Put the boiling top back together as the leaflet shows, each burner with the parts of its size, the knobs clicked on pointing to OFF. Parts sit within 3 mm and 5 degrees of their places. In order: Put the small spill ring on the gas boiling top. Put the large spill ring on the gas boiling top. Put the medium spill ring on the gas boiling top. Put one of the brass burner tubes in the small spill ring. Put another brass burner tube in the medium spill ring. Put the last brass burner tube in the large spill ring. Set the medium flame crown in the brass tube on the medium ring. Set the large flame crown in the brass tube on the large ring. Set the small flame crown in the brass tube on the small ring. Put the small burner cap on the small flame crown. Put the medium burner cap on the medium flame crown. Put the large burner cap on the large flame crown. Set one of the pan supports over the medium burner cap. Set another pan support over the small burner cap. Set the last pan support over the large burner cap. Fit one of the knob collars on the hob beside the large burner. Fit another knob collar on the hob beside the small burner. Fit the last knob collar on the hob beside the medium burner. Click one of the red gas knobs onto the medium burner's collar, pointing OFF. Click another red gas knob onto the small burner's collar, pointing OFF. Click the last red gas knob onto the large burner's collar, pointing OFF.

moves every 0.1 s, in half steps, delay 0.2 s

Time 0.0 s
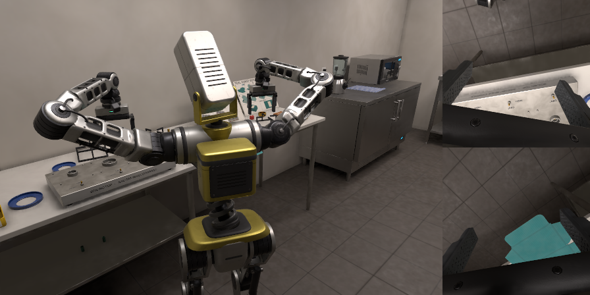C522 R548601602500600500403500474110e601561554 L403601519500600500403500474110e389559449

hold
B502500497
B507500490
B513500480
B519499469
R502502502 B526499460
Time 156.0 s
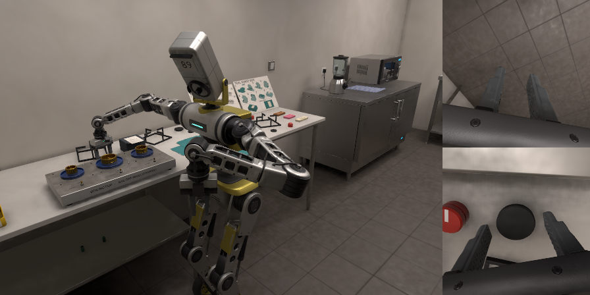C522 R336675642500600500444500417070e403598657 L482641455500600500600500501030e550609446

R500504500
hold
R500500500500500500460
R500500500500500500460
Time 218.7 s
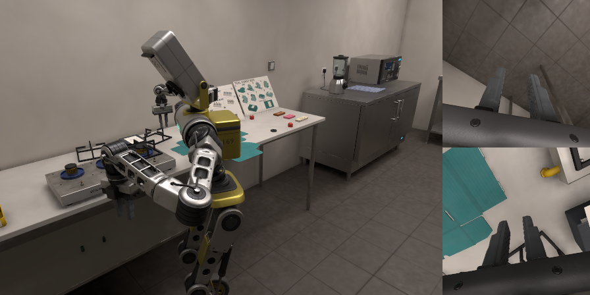C522 R414641682500600500409501458019e486590667 L420641454500600500590500457030e481608417

R500500500 B528500486
B518500491
B508500496
hold
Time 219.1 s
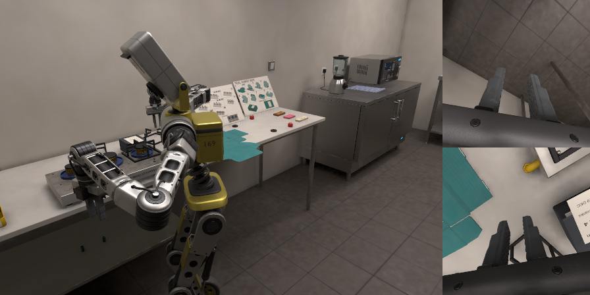C522 R406641682501600500407501463019e476590663 L400641454500600500588500453030e457608414

hold
hold
hold
hold
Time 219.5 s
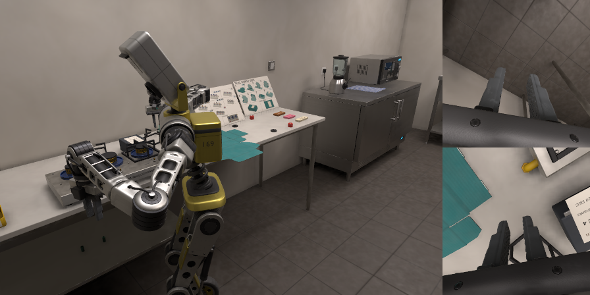C522 R406641682500600500407501463019e475590663 L399641454500600500588500452030e454608413

hold
R488502520502514500508
R474504544506530502500
R464508566510542502500
R456510580512552502500
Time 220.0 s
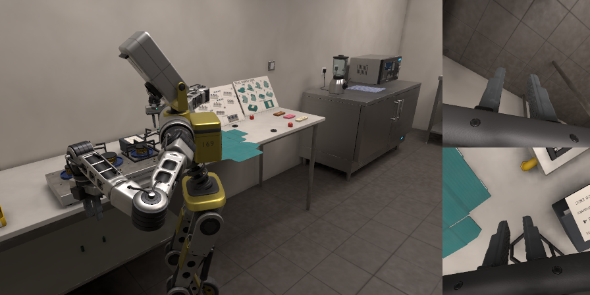C522 R404641685500600502404501471027e471590664 L399641454500600500588500452030e454608413

R453508586512558502500e430508522
R451508588514560500500
R453510588514558498500
R455512584514556498500
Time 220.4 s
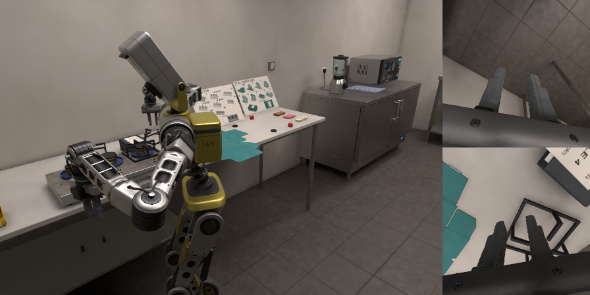C522 R394643703502600509401501511027e456591669 L399641454500600500588500452030e454608413

R460516576512552496500
R468522562510542496500
R480524538506526498500
R490522520504514498500
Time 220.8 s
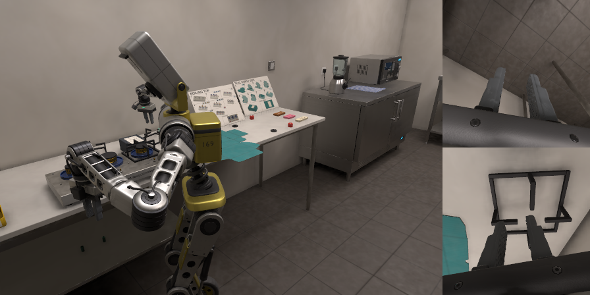C522 R385647720510598515413501550027e435593669 L399641454500600500588500452030e454608413

R496514508
hold
hold
hold
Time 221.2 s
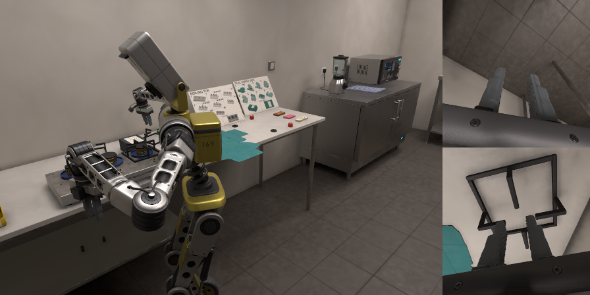C522 R383651724513598516418501558027e431595669 L399641454500600500588500452030e454608413

hold
R500522500
R500546500500502500500
R498552500
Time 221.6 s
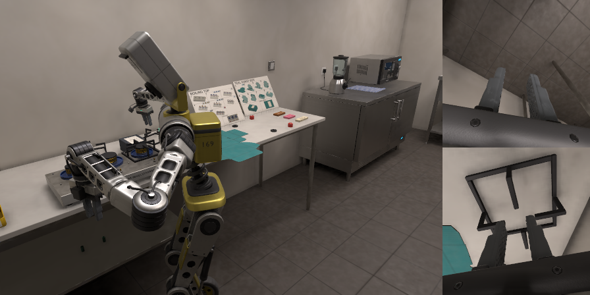C522 R382651724513598517418501558027e431595669 L399641454500600500588500452030e454608413

R498548500
R498538500
R500526500
R500512500
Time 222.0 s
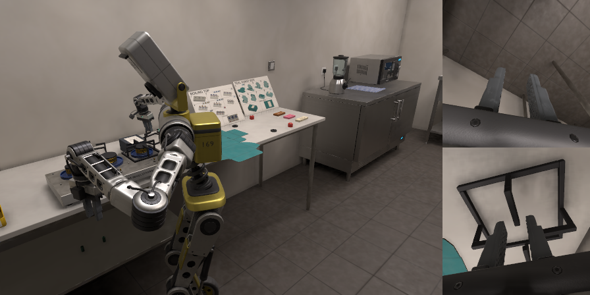C522 R382663724513598517419501558027e428596668 L399641454500600500588500452030e454608413

hold
R500500500
R500500500500500502473
hold
hold
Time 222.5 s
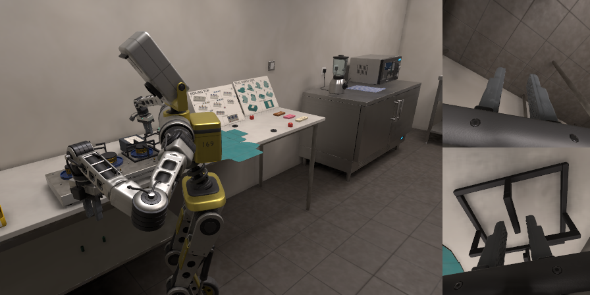C522 R382665724513598517419501558027e428596668 L399641454500600500588500452030e454608413

hold
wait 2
R500478498
R498452494
R496422488502498498500
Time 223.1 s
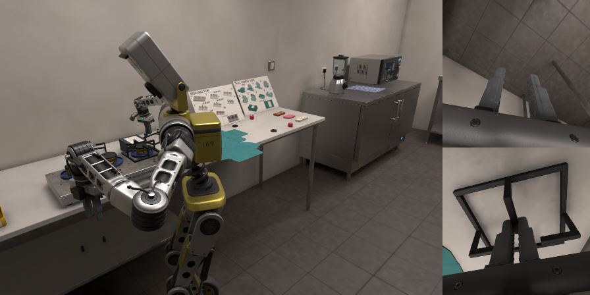C522 R382664724512598516419500558008e429596669 L399641454500600500588500452030e454608413

R492402478502494498500
R486404462502490500500
R480418442502486502500
R472442422500482500500e522502504
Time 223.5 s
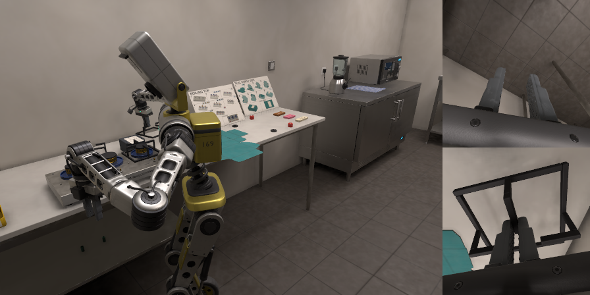C522 R381650721513598517418501557008e432594669 L399641454500600500588500452030e454608413

R467462408500478500500
R463474400500474500500
R467478400500474498500
R465478398500476500500
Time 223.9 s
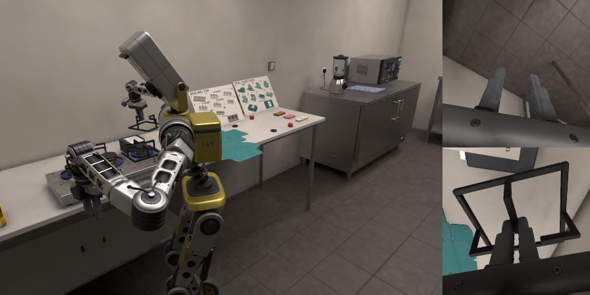C522 R374636703509598519410500543008e438593670 L399641454500600500588500452030e454608413

R463478398500476500500
R463478398500474500500
R463480396500474500500
R465484396500474500500
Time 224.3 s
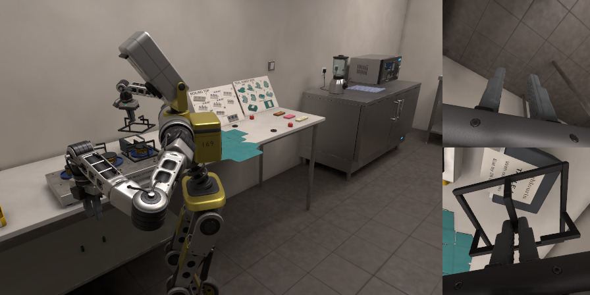C522 R368632684506598520404500528008e435593669 L399641454500600500588500452030e454608413

R465490398500474498500
R465494398500476500500
R463496398500476500500
R465496398500474500500
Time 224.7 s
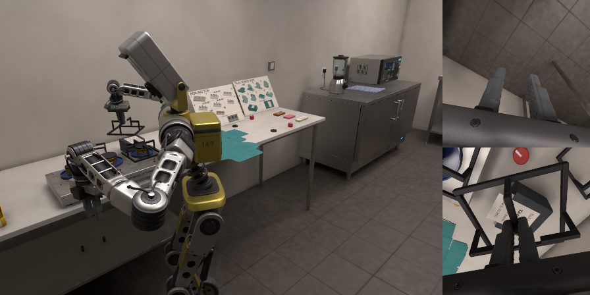C522 R359629658502598521400501506008e423595667 L399641454500600500588500452030e454608413

R465496398502474500500e432504474
R465496398502476500500e430500468
R465496398500476500500e428502462
R465496398500474500500e430498458
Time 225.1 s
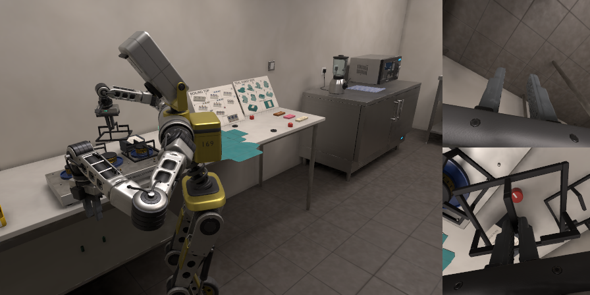C522 R352628638498598520401501489008e412596663 L399641454500600500588500452030e454608413

R465494398502474502500e434482454 Le498500500
R465494398502476502500e440470450
R467496398500476500500e442464444
R465496398500476500500e444464438
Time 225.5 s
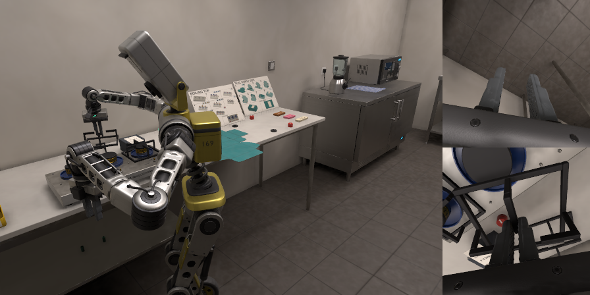C522 R344628615495598520405501470008e396595653 L399641454500600500588500452030e454608413

R465494398502474502500e448468434
R467494398502474502500e452468428
R467496400500476502500e454478422
R469500412500480502500e462488428
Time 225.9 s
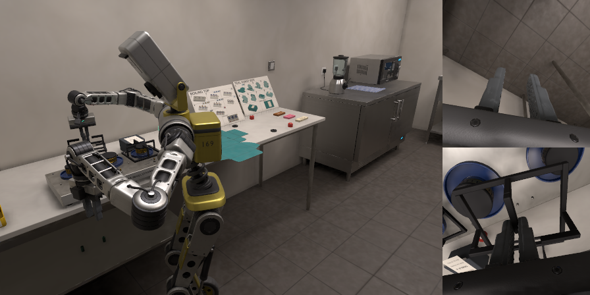C522 R335628590491598518413501450008e381586635 L399641454500600500588500452030e454608413

R474504426500482502500
R482508450500488502500
R490510472502492502500
R496506488
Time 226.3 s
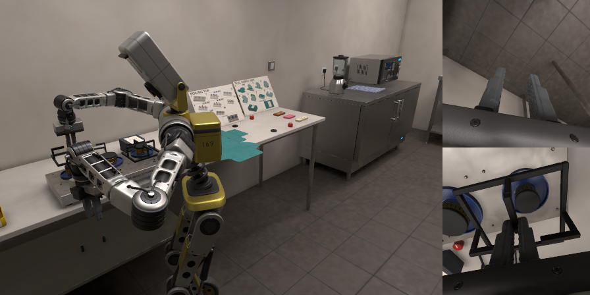C522 R329629571488598516422500438008e375585622 L399641454500600500588500452030e454608413

hold
hold
hold
hold
hold
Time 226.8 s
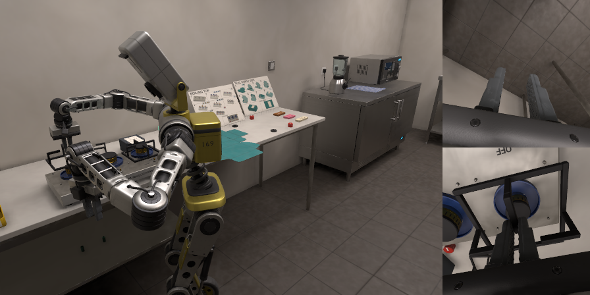C522 R328631569487598516423500436008e374585620 L399641454500600500588500452030e454608413

R502496500
hold
R502496500
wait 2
R500520504504500504500
R500546506506500506500
R500560504
R500558500
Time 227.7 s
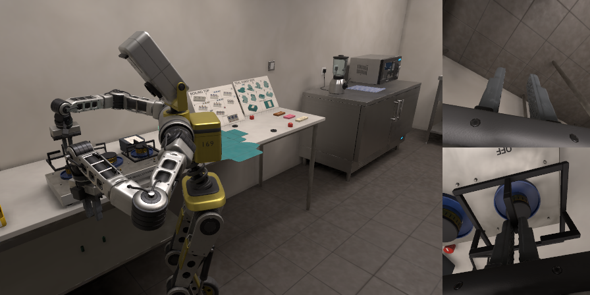C522 R328635569486597518423500436008e374588621 L399641454500600500588500452030e454608413

R502546500
R500528500
R500518500
R500514500
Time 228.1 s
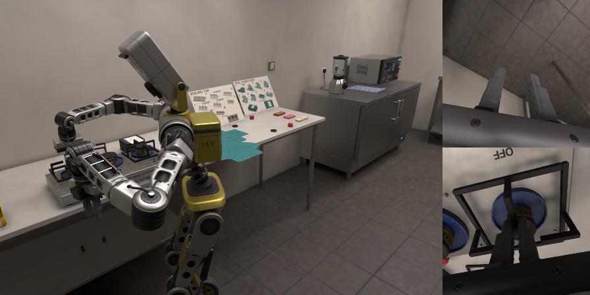C522 R328646570485597518423500436008e374592621 L399641454500600500588500452030e454608413

R500506500
hold
hold
R502500500500500500511
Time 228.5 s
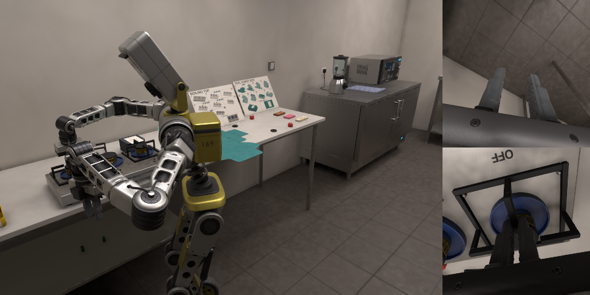C522 R328650570485597518423500436008e374593621 L399641454500600500588500452030e454608413

hold
hold
hold
R500490500
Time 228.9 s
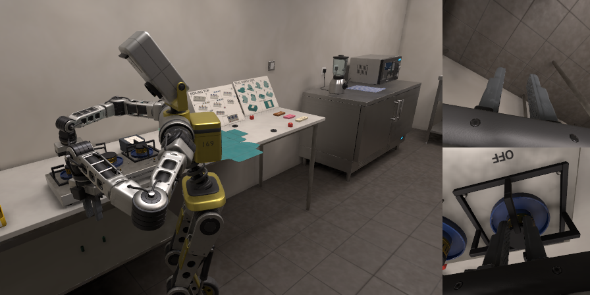C522 R328649570485597518423500436019e374593621 L399641454500600500588500452030e454608413

R500470500
R498462508500500500508
R496470522
R492482548502504502500
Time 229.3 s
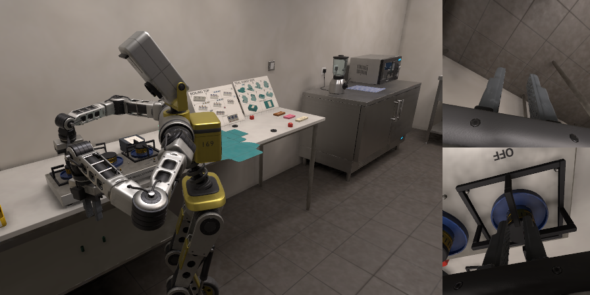C522 R328644570485597518423500436019e374591622 L399641454500600500588500452030e454608413

R486492576504506502500
R481500596504506502500
R479502604504508504500
R481502604506508504500
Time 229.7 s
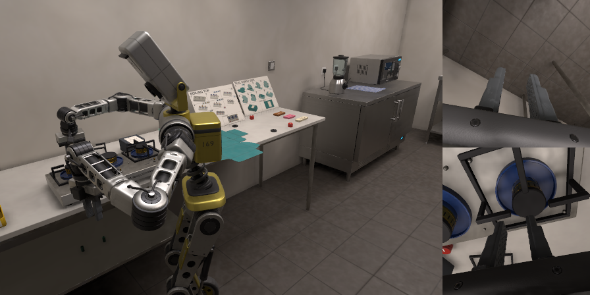C522 R326642583485597520421500438027e377590628 L399641454500600500588500452030e454608413

R481504604506508504500
R479504606506508504500
R479506608506508502500
R481506606506508502500
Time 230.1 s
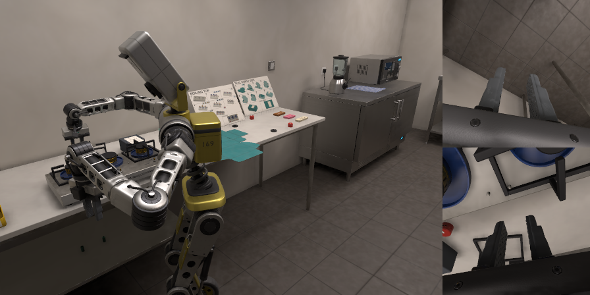C522 R321643609483595525417500444027e385592642 L399641454500600500588500452030e454608413

R481504606506508504500
R481504604504508504500
R481504604506508504500
R481504604506508504500e512494512
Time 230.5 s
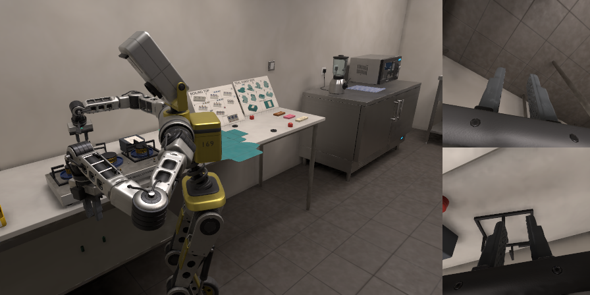C522 R317644630483594530414500448027e390593647 L399641454500600500588500452030e454608413

R481506606506508502500e510496508
R481508598506508502500
R484516582504506502500
R488522560504504502500
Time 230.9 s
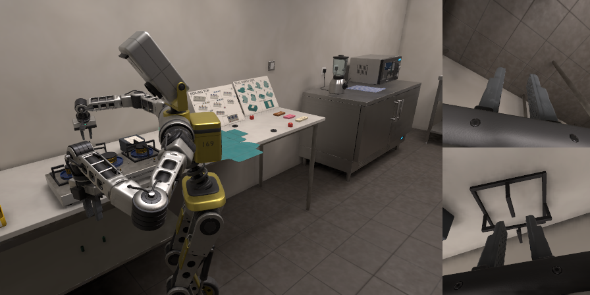C522 R313645653483592534411501454027e393592650 L399641454500600500588500452030e454608413

R494524532
R498520512
R498508504
hold
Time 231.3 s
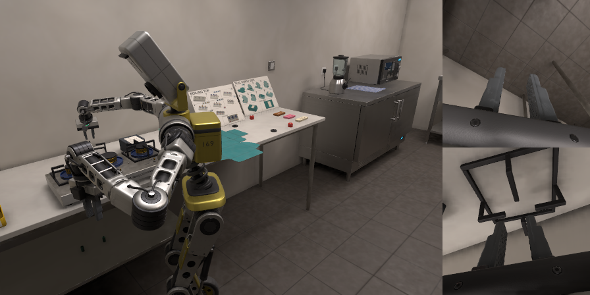C522 R311650665483592537410501456027e392595649 L399641454500600500588500452030e454608413

hold
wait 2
R498522498
R496546498
R496554498500502500500
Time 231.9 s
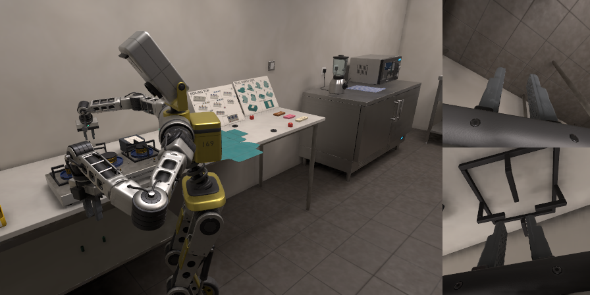C522 R311650665483591537410501456027e392595649 L399641454500600500588500452030e454608413

R496548498
R498538498
R500526500
R500514500
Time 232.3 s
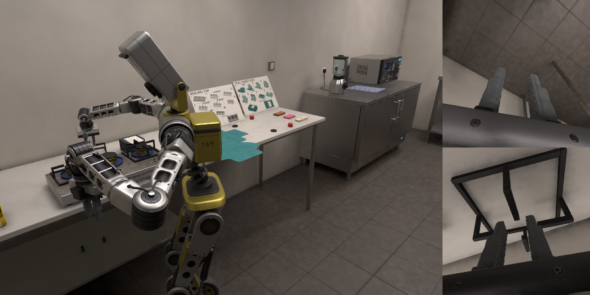C522 R310662664483591537410501457027e390600647 L399641454500600500588500452030e454608413

hold
hold
R500498500500500500473
hold
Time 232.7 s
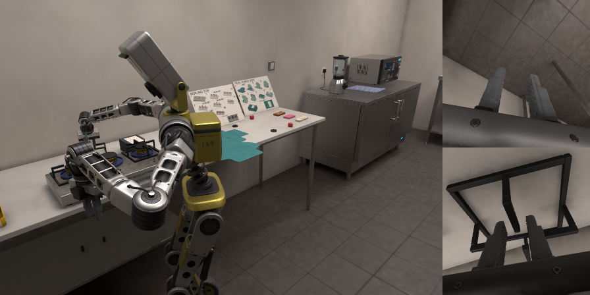C522 R310665664483591537410501457027e390600647 L399641454500600500588500452030e454608413

R500500500
hold
hold
hold
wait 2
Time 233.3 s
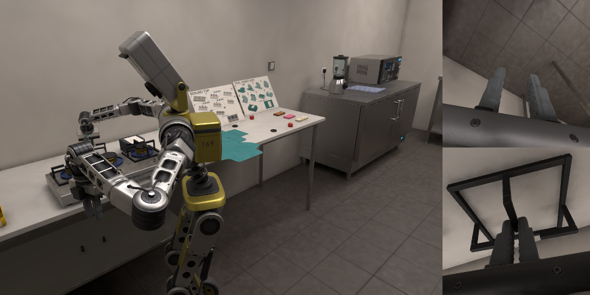C522 R310664664483591537410501457008e390600647 L399641454500600500588500452030e454608413

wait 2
R500480500
R500456498
R498434494
R500424482502498502500
R502428454502496502500
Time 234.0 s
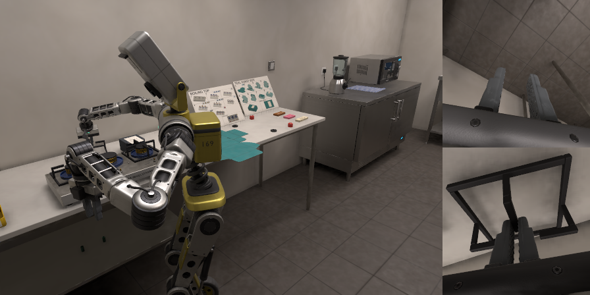C522 R310659664484592536410501457008e390599647 L399641454500600500588500452030e454608413

R502440426502492502500
R505448408500492502500
R505454402500492502500
R505456402502490500500
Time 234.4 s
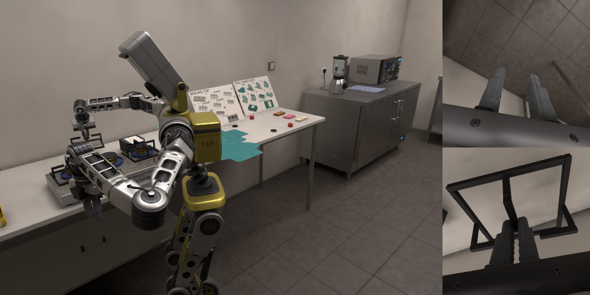C522 R310645652482592536411500454008e391594648 L399641454500600500588500452030e454608413

R505458402502490500500
R505458400500490502500e480476474
R505458400500490502500
R507462402502492502500
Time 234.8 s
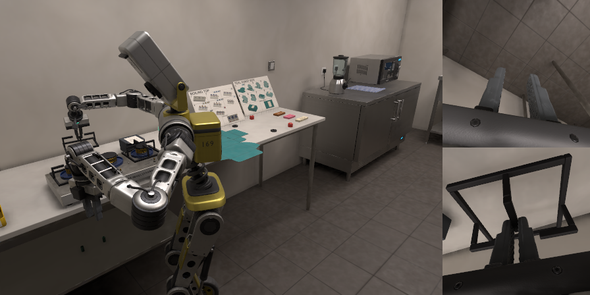C522 R312635628479592534415500447008e387589643 L399641454500600500588500452030e454608413

R507468400502492500500
R507478396500490500500
R505484396500490502500
R505490396502490502500
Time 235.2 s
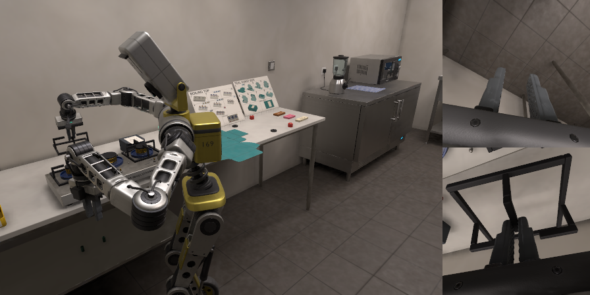C522 R313629608478592533418501442008e382586636 L399641454500600500588500452030e454608413

R507494398502490500500
R507494408500490502500
R504494424500492502500
R504494446502496502500
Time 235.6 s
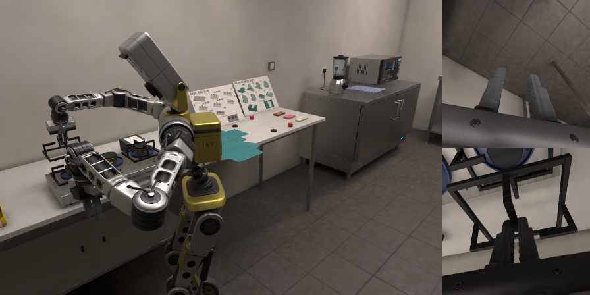C522 R314628583475592531424500435008e375584621 L399641454500600500588500452030e454608413

R502496464502498502500
R500496482
hold
hold
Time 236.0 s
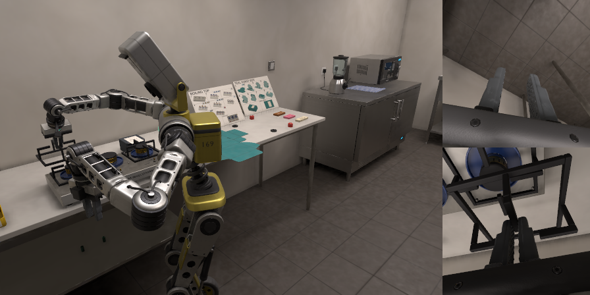C522 R315627574474592530425500434008e373584615 L399641454500600500588500452030e454608413

hold
hold
R502494500
R502494502
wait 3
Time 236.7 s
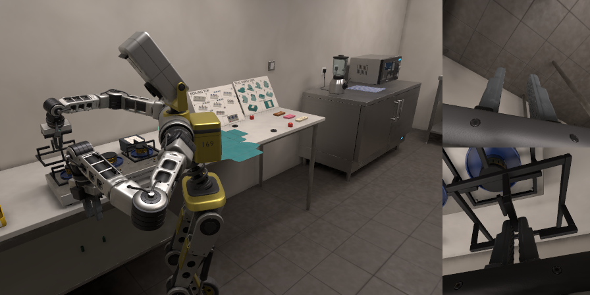C522 R315627575474592530425500434008e373584615 L399641454500600500588500452030e454608413

B498500503
B492500513
B483500526
R504494496502498502500 B475499539
L506498498 B468498551
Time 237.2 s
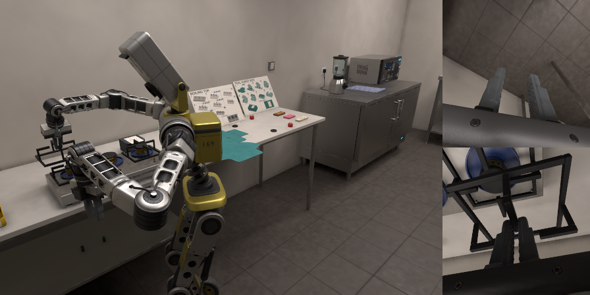C522 R315627573473592530426500433008e373584614 L401641453500600500589500454030e458608413

R502494498 B463498560
R502494498 B459498567
B456497571
L502500500 B455497572
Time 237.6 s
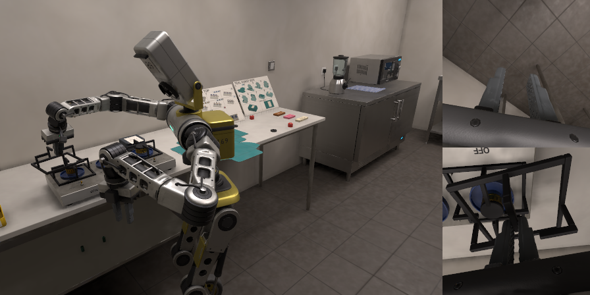C522 R326627553469592525438500422008e376584602 L429641448500600500595500467030e491608417

B456497570
B459497567
B463498560
B469498551
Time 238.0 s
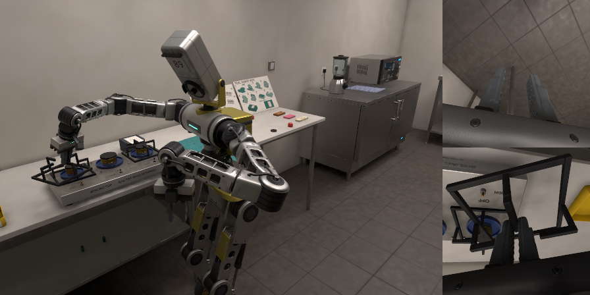C522 R349627524463591517459500409008e387584583 L475641449500600500600500492030e547608436

B476499540
R498498502 B484500527
R498498502 L498500500 B492500513
R498498502 L496500500 B498500500
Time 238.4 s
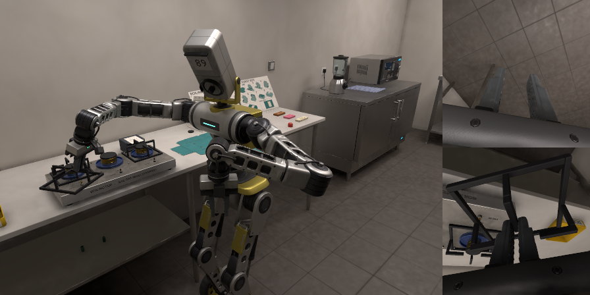C522 R366627511461591511473500404008e393584576 L501641454500600500600500506030e571608450

B500500488
B500500476
R500496502 L500500500 B500500465
R500496504 B500500455
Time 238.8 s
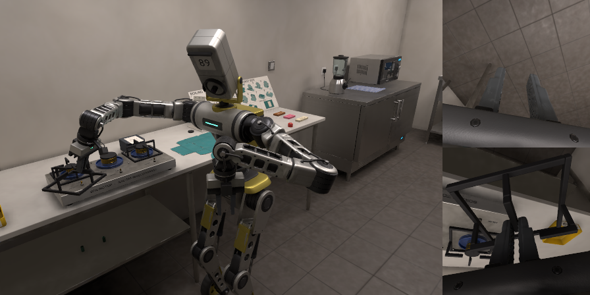C522 R366627512461591512472500404008e394584578 L501641455500600500600500506030e570608450

B500500447
R500496502500502502500 B500500439
L500500502 B500500432
B500500428
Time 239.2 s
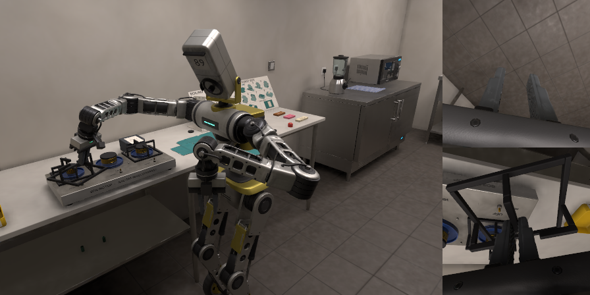C522 R359627536464591517457500410008e398584599 L483641458500600500600500490030e547608441

B499500425
R502496500 B499500424
B500500425
B501500428
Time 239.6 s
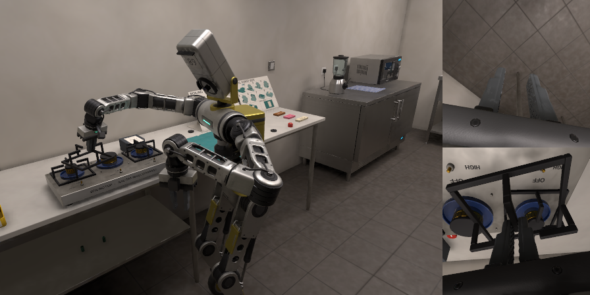C522 R356627567468591524440500420008e405584618 L463641466500600500596500471030e525608437

B500500433
B500500439
B500500447
B500500456
